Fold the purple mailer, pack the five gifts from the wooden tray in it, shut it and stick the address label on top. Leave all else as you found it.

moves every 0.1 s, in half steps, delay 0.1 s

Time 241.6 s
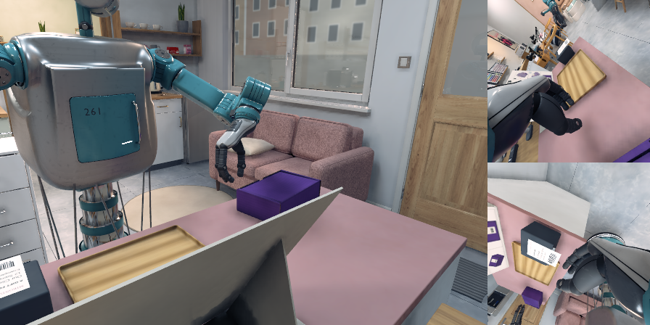C518 R369567360592503539494600507024t515528625i521566625m504566626e292536404 L493568435514598489564500577031t515477624i521430625m504430625e487541522

R504562501
R506580502
R509582506
R522562511
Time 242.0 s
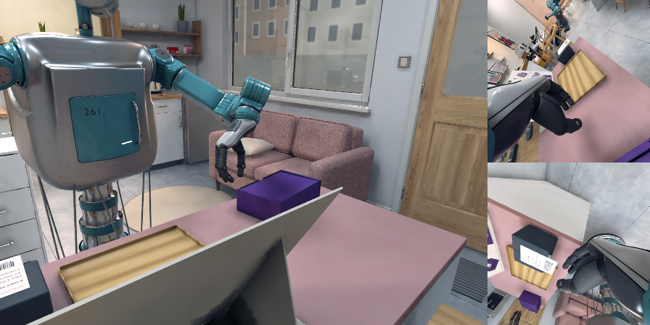C518 R370578360592503539494600507024t515528625i521566625m504566626e294539404 L493568435514598489564500577031t515477624i521430625m504430625e487541522

R537536515
R545516518
R544506519
R527502513
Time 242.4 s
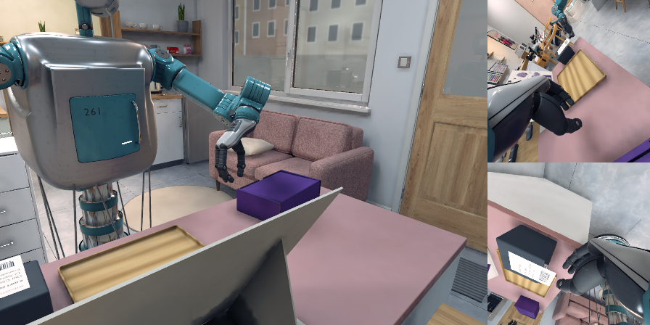C518 R378587363592503539494600507024t515528625i521566625m504566626e298545404 L493568435514598489564500577031t515477624i521430625m504430625e487541522

hold
R500500500
hold
R502500501
R512500503
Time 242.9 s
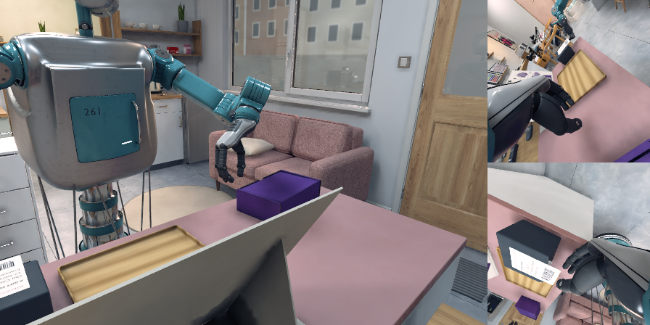C518 R380588364592503539494600506024t515528625i521566625m504566626e298545404 L493568435514598489564500577031t515477624i521430625m504430625e487541522

R522500504
R528500505
R528500505
R528500507
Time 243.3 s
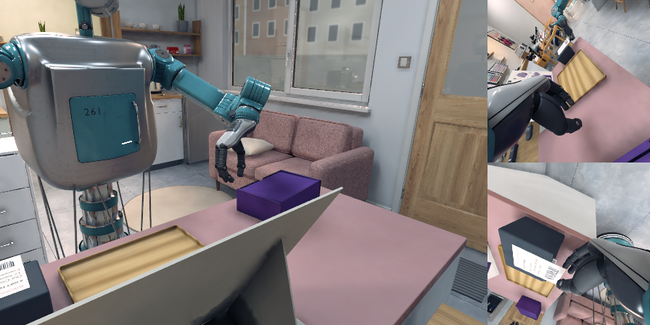C518 R385588365592503539494600507024t515528625i521566625m504566626e300546403 L493568435514598489564500577031t515477624i521430625m504430625e487541522

R524502505
R516500502
hold
hold
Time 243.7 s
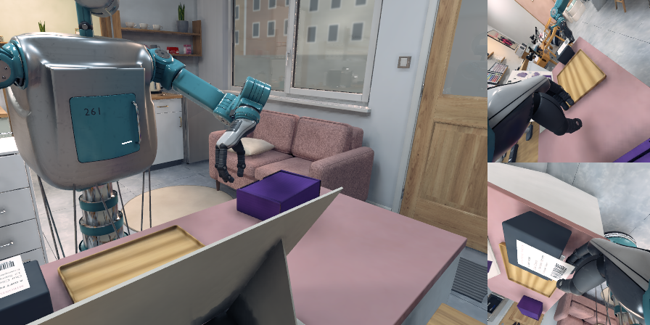C518 R389588366592503539494600507024t515528625i521566625m504566626e301547403 L493568435514598489564500577031t515477624i521430625m504430625e487541522

hold
Rt500506500i500495500m500494500
hold
Ri500495500m500494500
Rt500505500i500494500m500494500
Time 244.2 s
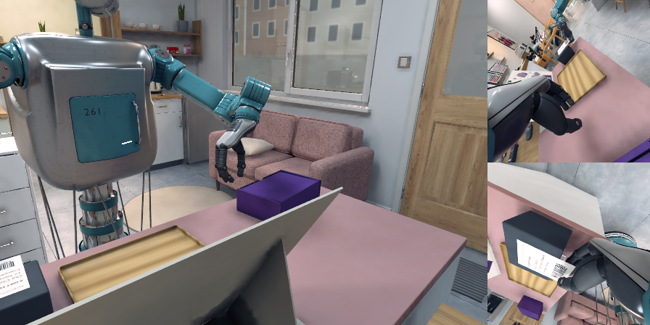C518 R389588366592503539494600506014t515532625i521562625m504561626e301547403 L493568435514598489564500577031t515477624i521430625m504430625e487541522

Rt500505500i500495500m500494500
Rt500505500i500494500m500494500
Rt500505500i500494500m500494500
Rt500505500i500494500
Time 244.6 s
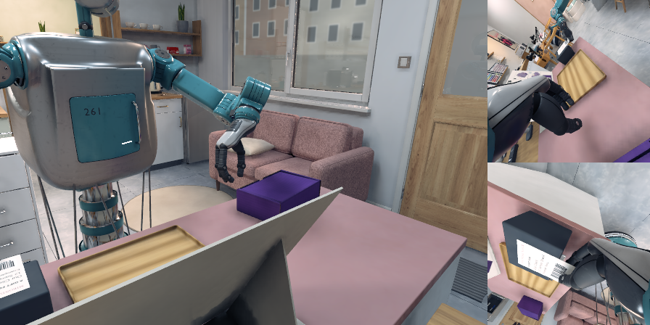C518 R389588366592503539494600507001t516538625i521555626m504553626e301547403 L493568435514598489564500577031t515477624i521430625m504430625e487541522

Rt500502499i500498499m500498499
Rt501517493i499490495m501494496
Rt504531484i498481490m501489493
Rt506539476i497475485m501485491
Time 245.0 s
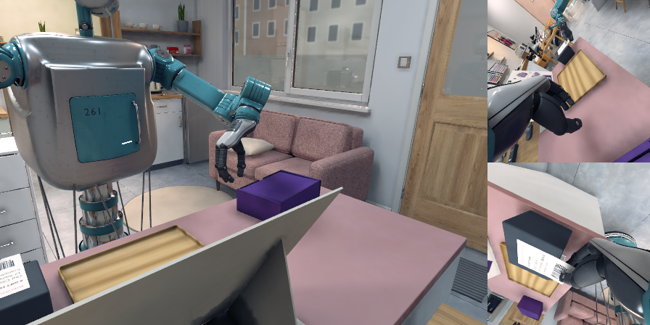C518 R389588366592503539494600506000t516541624i521551625m504552625e301547403 L493568435514598489564500577031t515477624i521430625m504430625e487541522

hold
R495490502
R490474505499498497500t505537478
R483460500492492493500
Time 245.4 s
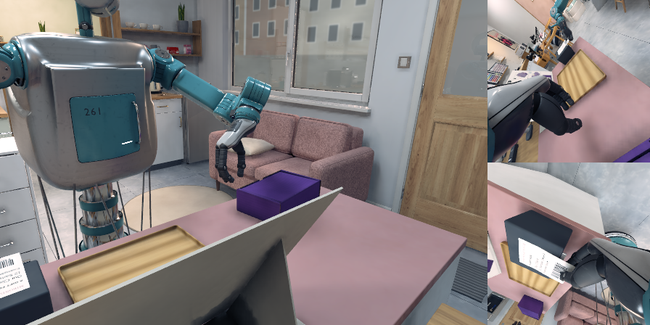C518 R389586367592503539494600506000t516542623i521551624m504551625e301547403 L494568435514598489564500577031t515477624i521430625m504430625e487541522

R482446484482486484500
R498444488481484484500
R529450514487486489500
R558464542497490497500
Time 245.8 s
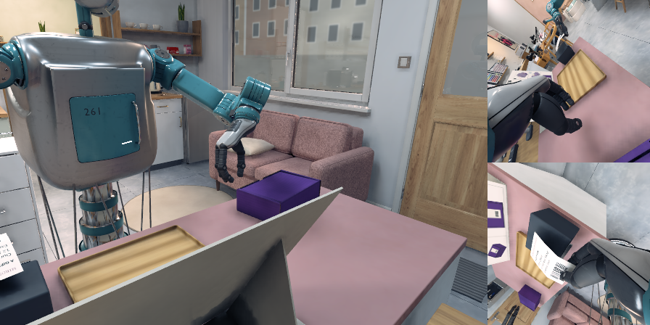C518 R389574367587499548504600494000t516542623i521551624m504551625e299544402 L493568435514598489564500577031t515477624i521430625m504430625e487541522

R579478566503494503500
R590486576507496505500
R591488581508496507500
R591488581508494507500
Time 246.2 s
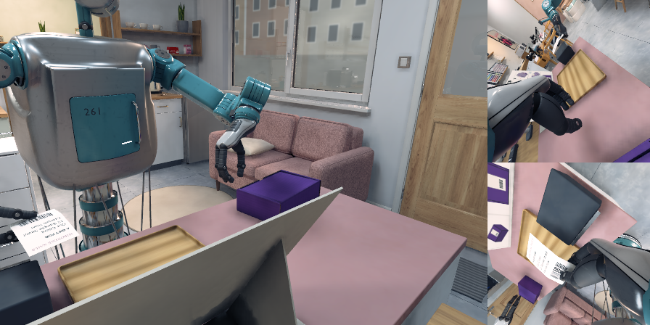C518 R405570380586500552502600497000t516542623i521551624m504551625e302544400 L493568435514598489564500577031t515477624i521430625m504430625e487541522

R592488582508494507500
R593490580508496507500
R593490580508496507500
R591488581506496507500
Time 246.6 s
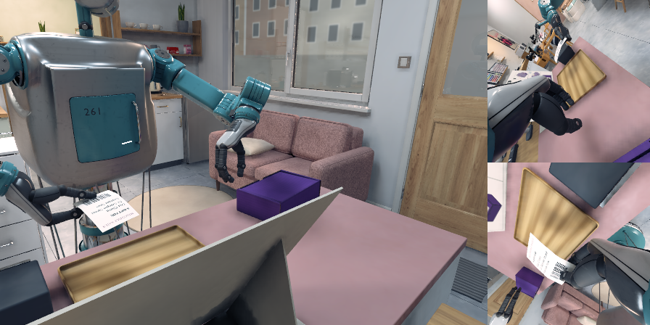C518 R427568400583502556496600504000t516542623i521551624m504551625e319551394 L493568435514598489564500577031t515477624i521430625m504430625e487541522

R591488581506496507500
R591488581508496507500
R591488579508496507500
R583490572506494507500
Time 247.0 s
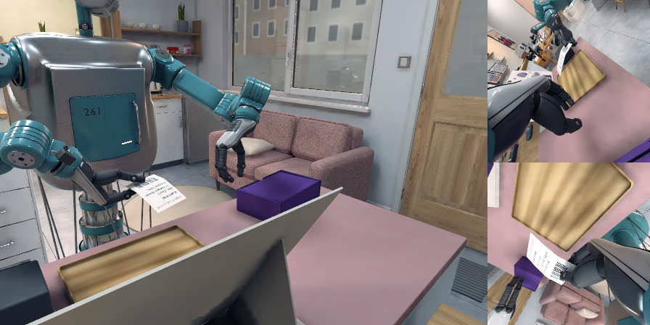C518 R446565418581503559490599509000t516542623i521551624m504551625e341558394 L493568435514598489564500577031t515477624i521430625m504430625e487541522

R568492561506494507500
R551494546506496507500
R535496531508496507500
R521498517506496507500
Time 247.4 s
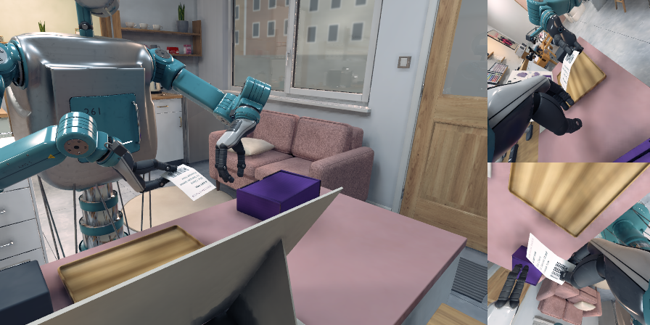C518 R458564428578504562484598513000t516542623i521551624m504551625e356559397 L493568435514598489564500577031t515477624i521430625m504430625e487541522

hold
hold
hold
hold
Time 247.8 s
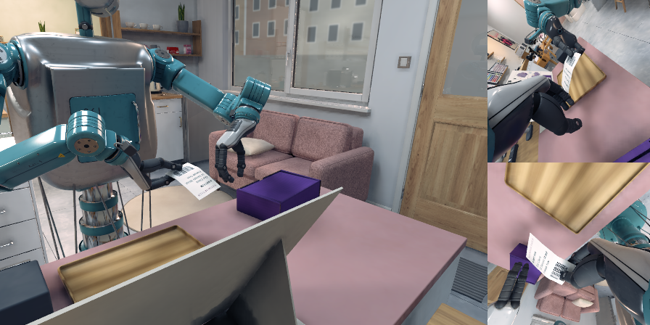C518 R459564429578504563483598514000t516542623i521551624m504551625e358559397 L493568435514598489564500577031t515477624i521430625m504430625e487541522

B500501500
B501507500
B502517500
R503500503 B504528500
B506539500
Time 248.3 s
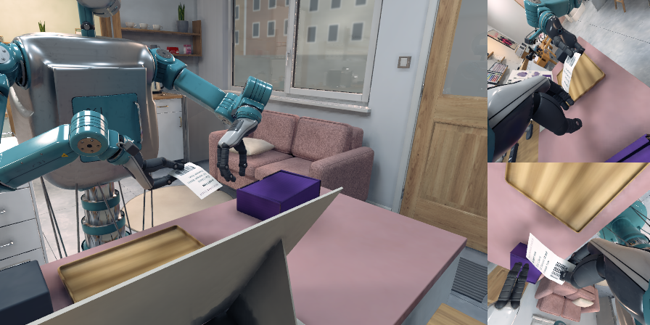C518 R463564432578504563483598514000t516542623i521551624m504551625e363559402 L497568438514598489564500577031t515477624i521430625m504430625e493541527

B507548500
B508555500
B509560500
B509562500
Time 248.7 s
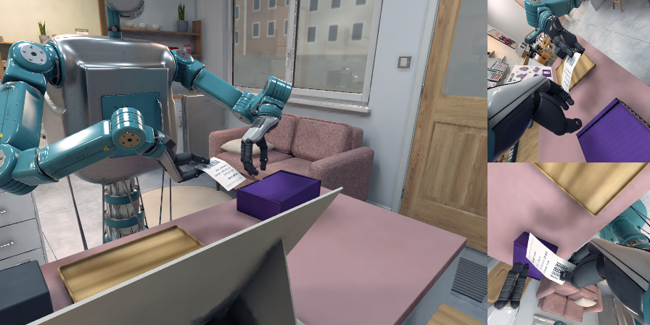C518 R477564445578504563483598514000t516542623i521551624m504551625e376559413 L511568451514598489564500577031t515477624i521430625m504430625e506541538

B509562500
B508560500
B508556500
B507549500
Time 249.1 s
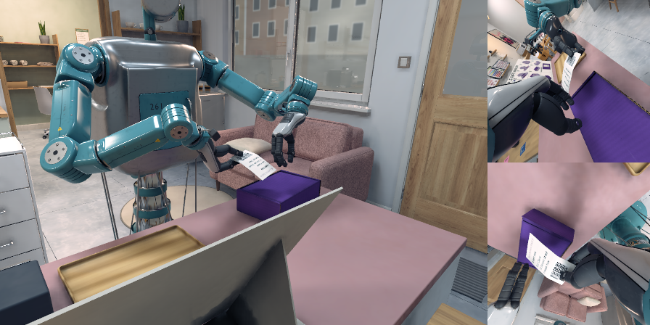C518 R499564464578505563483598514000t516542623i521551624m504551625e397559431 L533568469514598489564500577031t515477624i521430625m504430625e527541556

B506541499
B505531499
B503520500
B501509501
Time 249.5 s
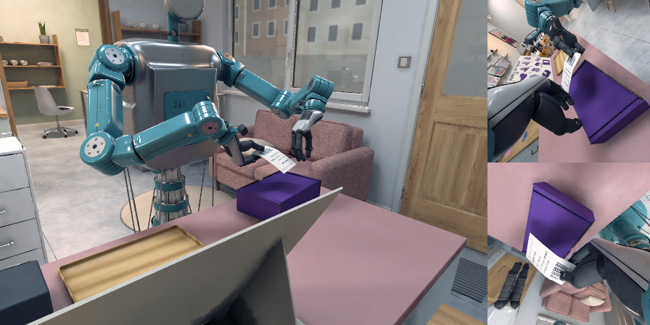C518 R514564477578505562483598514000t516542623i521551624m504551625e413559445 L548568483513598489564500577031t515477624i521430625m504430625e543541570

hold
hold
Rt504536478i497476486m501485491
hold
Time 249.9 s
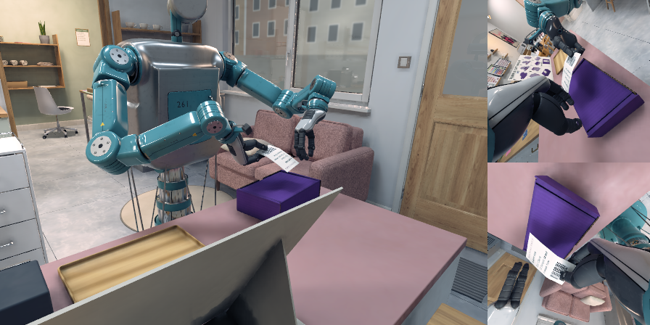C518 R515564477578504563483598514000t516542623i521551624m504551625e413559445 L549568483514598489564500577031t515477624i521430625m504430625e543541570

hold
hold
R510520497498504499500 Lt500499500i500501500m500501500
R521540495497510501500 L499500497t500495500i500504500m500505500
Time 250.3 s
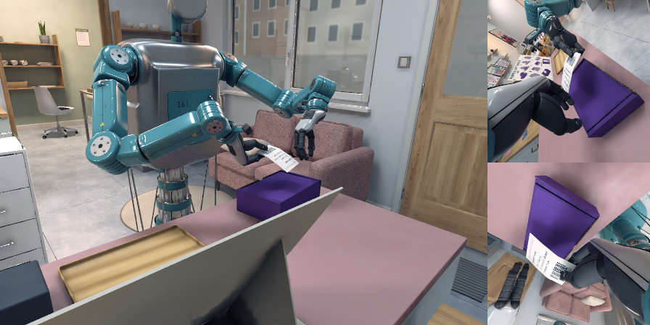C518 R515564477578504562483598514000t516542623i521551624m504551625e413560446 L549568483514598489564500577031t515477624i521430625m504430625e543541570

R526548495497512501500 L491504486
R522544494497512501500 L480508469i500504500m500505500
R515534495502510505500 L471512454t500497500i500504500m500504500
R508522497508506512500 L466516446t500497500i500504500
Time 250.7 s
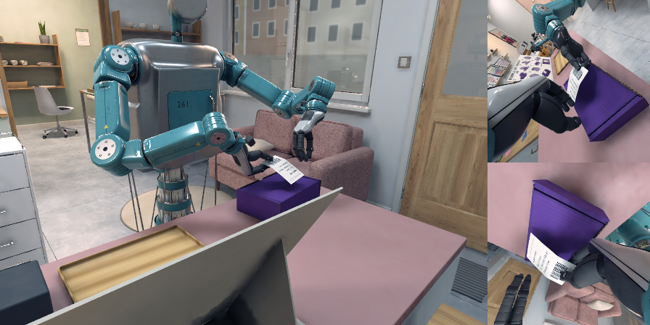C518 R520573476582506557484598513000t516542623i521551624m504551625e414562449 L547569480514598489564500577022t516472624i521434625m504435625e542541568

R503516499512502518500 L461518440t499497500i500503500
R503514499516500519500 L461518440t500491498i500506499m500503499
R503514499518500520500 L468526455t500499500i500501500m500501500
R501512498516500519500 L478536474t501494498i500504499m500503499
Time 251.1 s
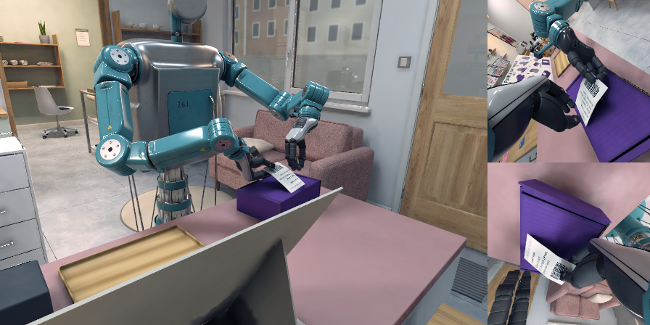C518 R521577476583510555473594522000t516542623i521551624m504551625e417562450 L539573468513598489564500577014t515468624i521439625m504439625e537541557

R500508500510500513500 L487542490t500503501i500498500m500499500
L492538499
L496532505i500498501m500498501
L499524504
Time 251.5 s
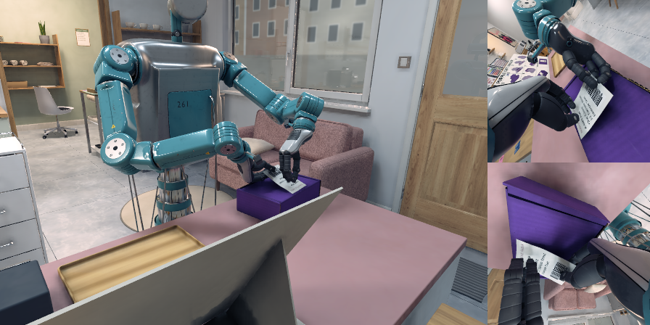C518 R521579476582514556465589530000t516542623i521551624m504551625e420561450 L535582464514598489564500577013t515467624i521439625m504439625e534545555

L499520504
L497518503
L497512501
hold
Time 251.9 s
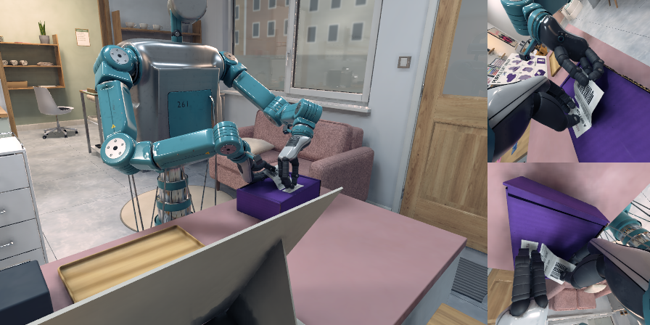C518 R521579476582514556465589530000t516542623i521551624m504551625e420561450 L535585465514598488564500577015t515468624i521439625m504438625e533547556

Li500499500
hold
Lt500499500
hold
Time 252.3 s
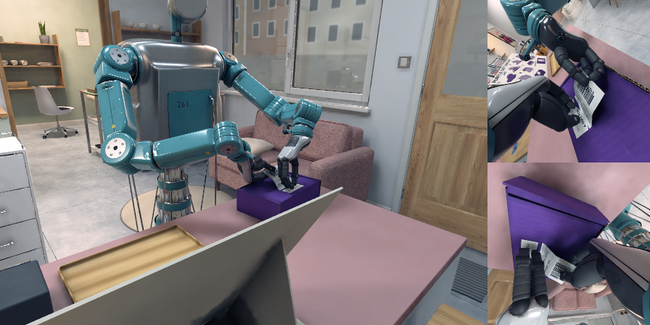C518 R521579476582514556465589529000t516542623i521551624m504551625e420561450 L535585465514598488564500577015t515468624i521439625m504438625e533547556

Li501498501
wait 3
Rt502520491i498487494m500492495
Rt499500500i500499500m500499500
Rt500499500i501501500m500501500
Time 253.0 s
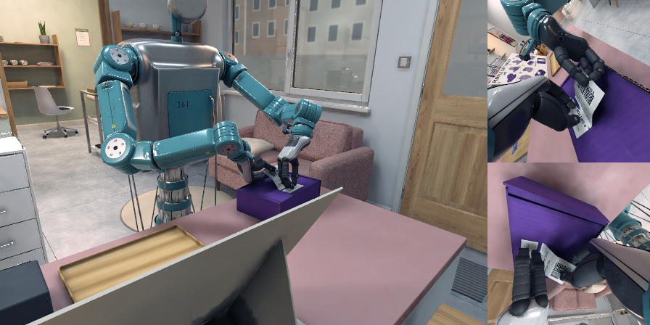C518 R521579476582514556465589529000t515542623i520551625m504551625e420561450 L535585465514598488564500577015t515468624i521439625m504438625e533547556

Rt501499500i501501500m500502500
Rt500499500i501502500m500503500 Li501497501
Rt500498500i501503500m500503500
Rt500494500i501506500m500506500 Lt499498501
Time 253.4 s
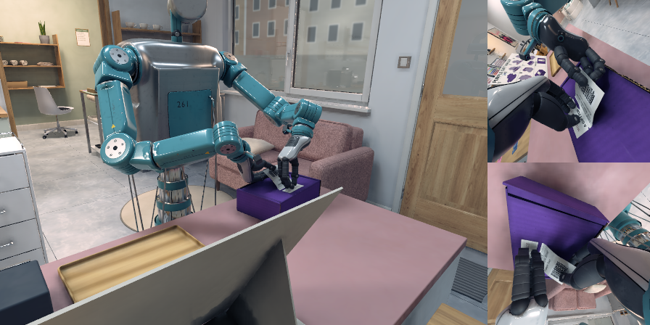C518 R521579476582514556465589530000t516539624i521553625m504554625e420561450 L535585465514598488564500577015t515468624i521439625m504438625e533547556

Rt500495500i500507500m500505500
Ri500507500 Lt499499500i500497500
Ri500506500m500502500 Li500497500
R495502502i500504501 L502510501
